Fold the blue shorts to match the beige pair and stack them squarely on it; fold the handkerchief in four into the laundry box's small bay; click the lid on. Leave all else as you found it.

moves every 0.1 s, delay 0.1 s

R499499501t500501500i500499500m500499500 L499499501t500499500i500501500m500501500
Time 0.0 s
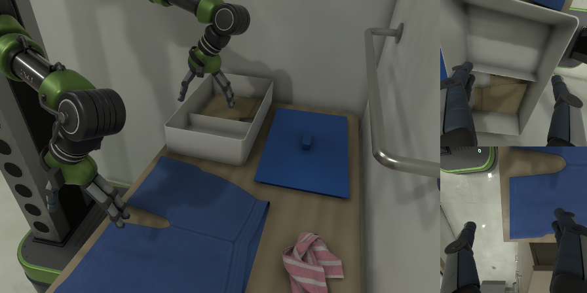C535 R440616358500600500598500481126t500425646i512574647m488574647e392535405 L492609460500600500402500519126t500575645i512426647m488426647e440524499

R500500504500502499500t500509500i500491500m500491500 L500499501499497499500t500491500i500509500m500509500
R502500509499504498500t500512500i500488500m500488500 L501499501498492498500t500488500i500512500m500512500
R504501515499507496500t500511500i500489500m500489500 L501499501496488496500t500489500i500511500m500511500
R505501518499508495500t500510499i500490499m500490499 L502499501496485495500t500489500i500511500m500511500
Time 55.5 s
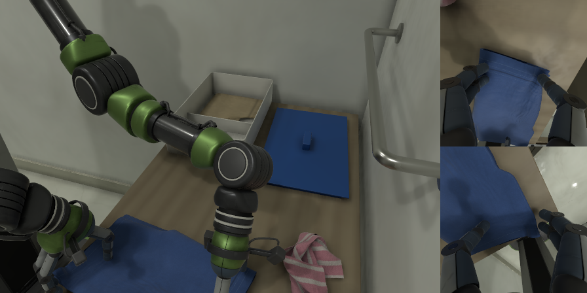C535 R440633340498600499426498433075t500454646i512546647m488546647e344596342 L509633332500600500472500404075t500546645i512455646m488454647e445570401

R501469499500493497500t500511500i500489500m500489500 L496467506500493500500t500489500i500506500m500512500
R502471496499489497500t500507499i500495499m500495499 L495467510500487500500t500495500i500505500m500505500
R504474492499485497500t500522495i500483497m500483497 L492468516500483500500t500496500i500504500m500505500
R504477487499484497500t500503500i500498500m500497500 L489470521500481500500t500493499i500506500m500505499
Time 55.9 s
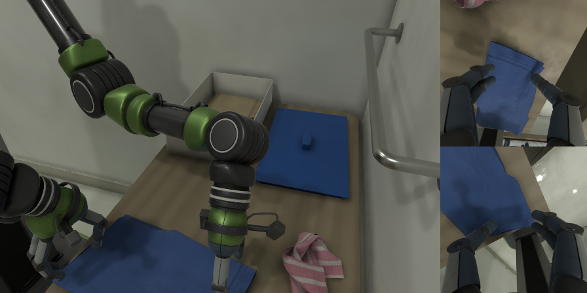C535 R440623338502600498434500425051t500467644i512535646m488535646e348596341 L507622334501600500484500401058t500538645i512463646m488463647e442575405

R506480484498484497500t500513497i500488498m500488498 L486473526500481500500t500480495i500515497m500515497
R506483481498485497500t500491502i500504501m500504501 L485476530500482500500t500495500i500503500m500504500
R507487481498486498500 L484480531500484500500t500506501i500498501m500498501
R506491482499488498500 L485483530500486501500
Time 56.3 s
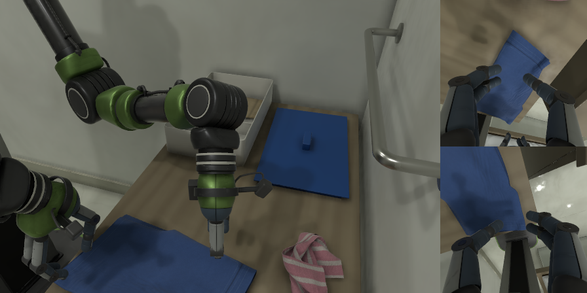C535 R443616332506600497450501414046t500469645i512532646m488532646e354596339 L502613344501600499506499400042t500529645i512469646m488470646e434582411

R505495487 L489490521500490501500t500507501i500496501
R502498494500496499500
R500499498 Lm500499500
hold
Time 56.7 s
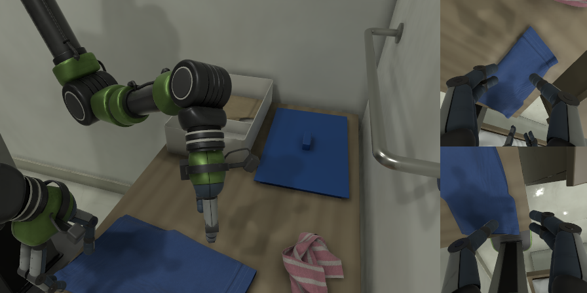C535 R444615329508600498456501410052t500465645i512534646m488534646e357596338 L500611349500600499515499401052t500536645i512466647m488466647e431584415

L500499500
hold
R499500501
Re499496501 Le500496500
Re497492501 L499500500e499493501
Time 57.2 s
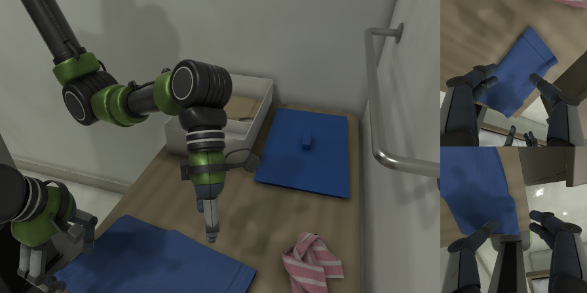C535 R444615329508600498456501410052t500465645i512534646m488534646e357596338 L500610349500600499515499401053t500536645i512466647m488466647e431584414

Re496488502 Le497489502
Re495486502 L499501501e497487502
Re494483502 Le497485502
R500501500e494480502 Le496482503
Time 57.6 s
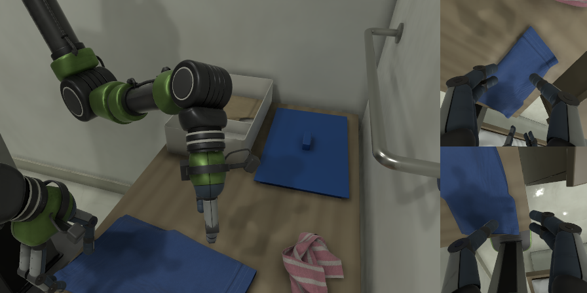C535 R444615329508600498456501410052t500465645i512534646m488534646e355591339 L500611349500600500515500401053t500536645i512466647m488466647e430580415

Re493478502 Le496480503
Re493476502 Le496478503
R499500501e493475502 Le496477503
Re494474502 Le496476502
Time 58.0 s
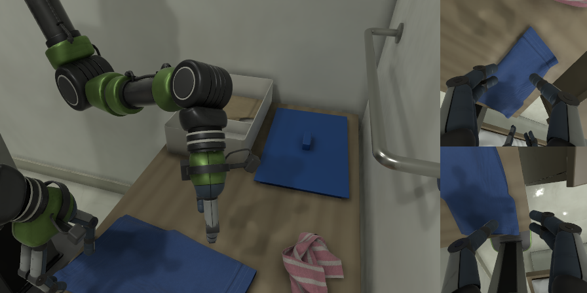C535 R445616329508600498456501410052t500465645i512534646m488534646e353583339 L500611349500600500515500401053t500536645i512466647m488466647e429573416

Re494474502 Le497476502
Re495474502 Le498476502
Re496474501 Le498475501
Re496474501 Le498475501
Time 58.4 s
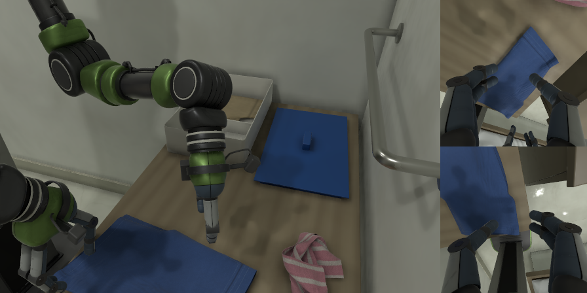C535 R445616329508600498456501410052t500465645i512534646m488534646e351574340 L500611349500600500515500401053t500536645i512466647m488466647e428564417

Re497476501 Le499476501
R499499500e498478501 Le499479500
Re499481500 L499499500e500481500
R499498500e499484500 L499498500e500484500
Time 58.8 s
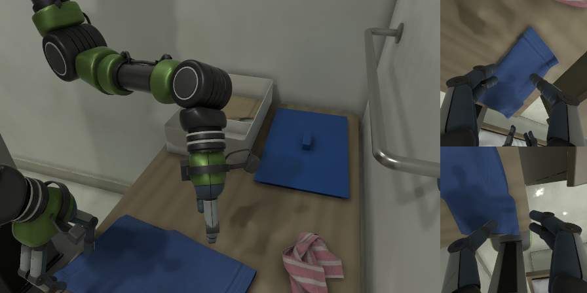C535 R444616329508600498456501410052t500465645i512534646m488534646e350566340 L500611349500600500515500401053t500536645i512466647m488466647e427557417

Re500488500 Le500488499
hold
R499499501
hold
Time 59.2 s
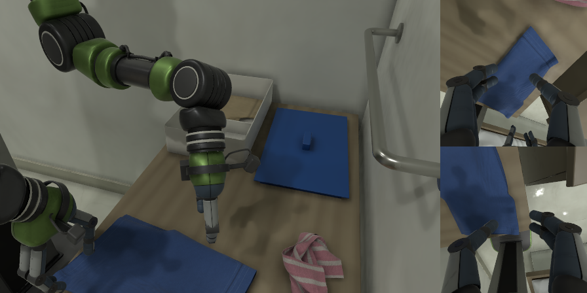C535 R444616329508600498456501410052t500465645i512534646m488534646e350563340 L500611349500600499515499401053t500536645i512466647m488466647e427554417

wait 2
R500499501 L500499502
R500499502 L500499503 B500498500
R500499504 L500499504 B500497500
R500499504 L500499504 B501496500
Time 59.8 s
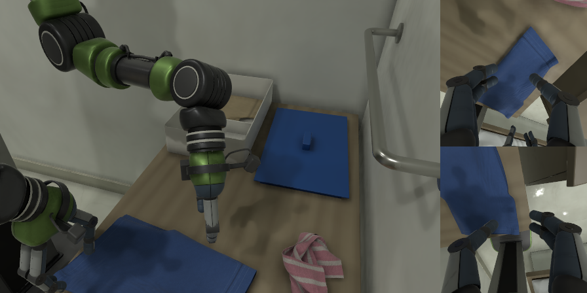C535 R444615329508600497456501410052t500465645i512534646m488534646e349563340 L500611349500600499515499401053t500536645i512466647m488466647e427554417

R501499505 L501498505 B501496500
R502499506 L502499506 B501494500
R502499508 L502499508 B501493500
R502499509 L501499509 B501492500
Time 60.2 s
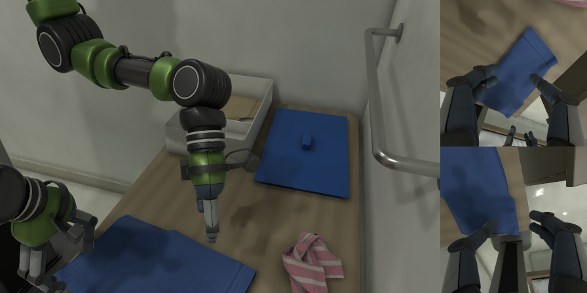C535 R445615329508600497456501410052t500465645i512534646m488534646e349563338 L500611349500600499515499401053t500536645i512466647m488466647e426554416

R502499510 L501499509 B501492500
R502500511 L502499510 B501491500
R503499512 L503499512 B501490500
R503500513 L504499513 B501489500
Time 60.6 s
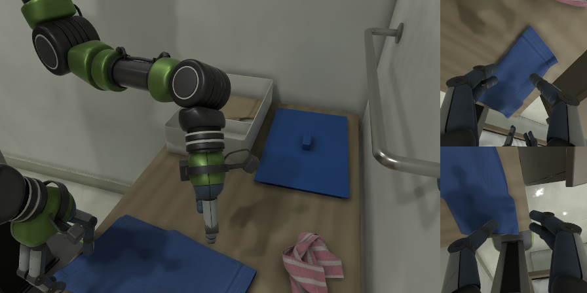C535 R444615329508600497456501410052t500465645i512534646m488534646e348563334 L499610348500600499515499401053t500536645i512466647m488466647e424555414

R504499513 L504499514 B502488500
R504499514 L504499514 B502487500
R504499515 L504500516 B502486500
R504499516 L504500516 B502486500
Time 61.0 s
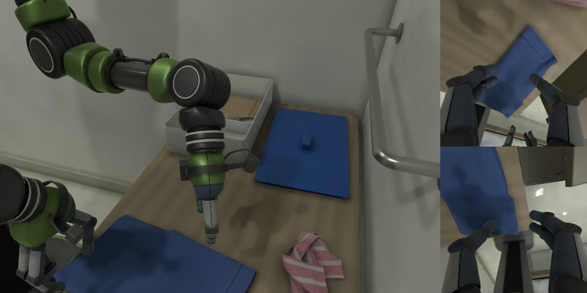C535 R444615328508600497456501410052t500465645i512534646m488534646e347563329 L500610348500600499515499401053t500536645i512466647m488466647e423555410

R504499517 L504499517 B502486500
R505499517 L505498517 B502485500
R506500518 L505499518 B502484500
R505500518 L505499519 B502484501
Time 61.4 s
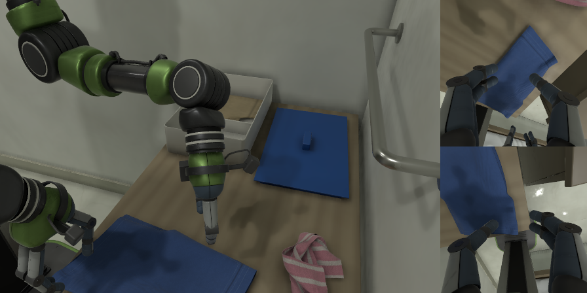C535 R444615328508600497456501410052t500465645i512534646m488534646e346563323 L499610348500600499515499401053t500536645i512466647m488466647e420556407

R505500519 L505500519 B502484501
R505499520 L505499519 B502483500
R505499520 L505499520 B502482500
R505499520 L505499520 B503482500
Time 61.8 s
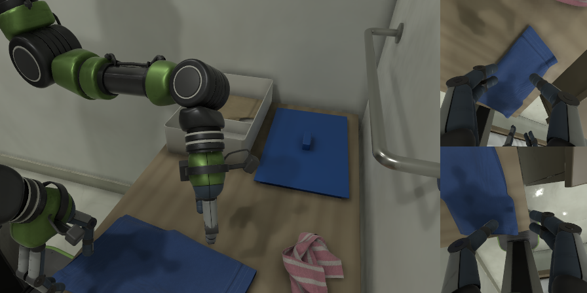C535 R444615328508600497456501410052t500465645i512534646m488534646e345563316 L499611348500600499515499401053t500536645i512466647m488466647e418556402

R506499519 L506499520 B503483500
R506499520 L506499520 B502483500
R506500520 L506499520 B502483500
R505500521 L505499521 B502482500
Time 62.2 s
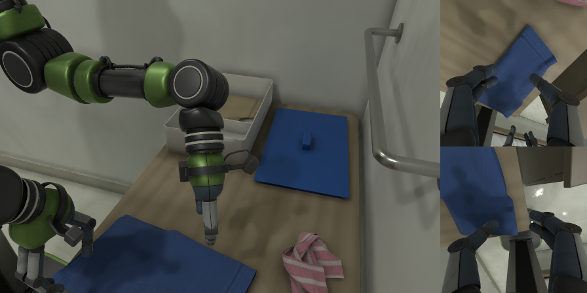C535 R444615328508600497456501410052t500465645i512534646m488534646e346563309 L499611348500600499515499401053t500536645i512466647m488466647e416557397

R505499520 L506499520 B503483500
R506499519 L506500520 B502483500
R506499519 L506499519 B502483500
R505500520 L505499519 B502483500
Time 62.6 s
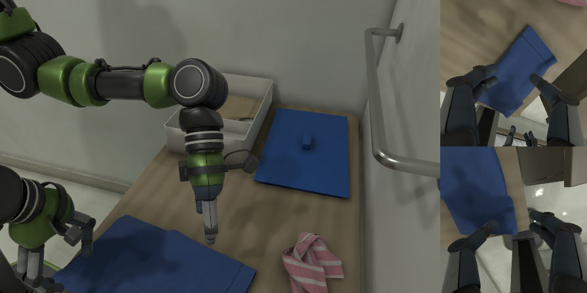C535 R444615328508600497456501410052t500465645i512534646m488534646e346562303 L499611348500600499515499401053t500536645i512466647m488466647e414557392

R504499519 L504499519 B503484500
R505499519 L504499518 B502484500
R505499518 L505500518 B502484500
R505500517 L505499517 B502485500
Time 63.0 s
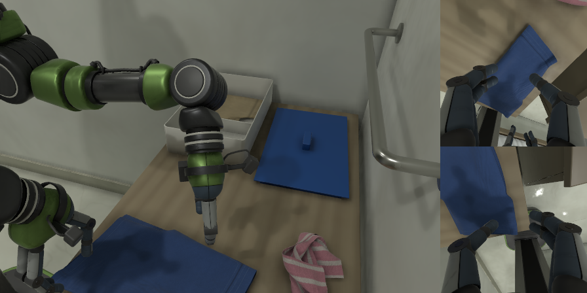C535 R444615328508600497456501410052t500465645i512534646m488534646e347562297 L499611348500600499515499401053t500536645i512466647m488466647e413557387

R504499516 L504499517 B502486500
R504499516 L505499516 B502486501
R504499515 L504499515 B502487501
R503500514 L504499514 B502488500
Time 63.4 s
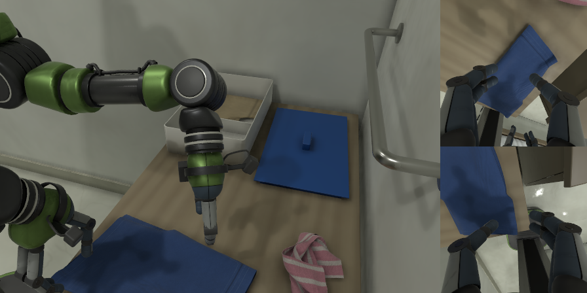C535 R444615328508600497456501410052t500465645i512534646m488534646e348562293 L499611348500600499515499401053t500536645i512466647m488466647e412557383

R504500513 L503499513 B501489500
R503499513 L503499513 B501489500
R503499512 L502499512 B501490500
R502499511 L502499510 B501491500
